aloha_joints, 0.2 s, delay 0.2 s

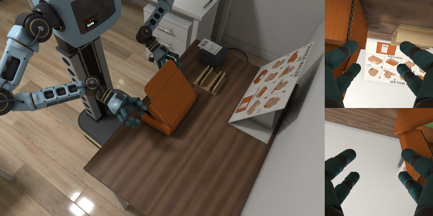R joints 22 67 -65 135 -22 -51 -18, 465 -167 951, 89 22 -40, -32 93 -19, 59, tips 18 -38 131, 19 37 131, -19 37 131, -19 -38 131. L joints 25 59 -84 135 -30 -77 13, 397 168 892, 86 0 -51, -9 99 -14, 54, tips 18 35 131, 19 -35 131, -19 -35 131, -19 35 131. Torso joints 744. Base. Camera 828 -501 1776, -32 43 -84, 79 62 1
[0.433, 1.029, -1.464, 2.364, -0.526, -1.340, 0.235, 0.48, 0.018, 0.035, 0.131, 0.019, -0.035, 0.131, -0.019, -0.035, 0.131, -0.019, 0.035, 0.131, 0.392, 1.169, -1.140, 2.353, -0.388, -0.896, -0.312, 0.53, 0.018, -0.038, 0.131, 0.019, 0.037, 0.131, -0.019, 0.037, 0.131, -0.019, -0.038, 0.131, 0.744, 0.000, 0.000, 0.000]

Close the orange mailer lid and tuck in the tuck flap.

[0.557, 1.145, -1.331, 2.366, 0.052, -1.104, 0.167, 0.49, 0.018, 0.035, 0.131, 0.019, -0.035, 0.131, -0.019, -0.036, 0.131, -0.019, 0.035, 0.131, 0.797, 1.180, -1.164, 2.271, 0.425, -0.827, -0.978, 0.54, 0.018, -0.038, 0.131, 0.019, 0.038, 0.131, -0.019, 0.038, 0.131, -0.019, -0.038, 0.131, 0.744, 0.000, 0.000, 0.000]
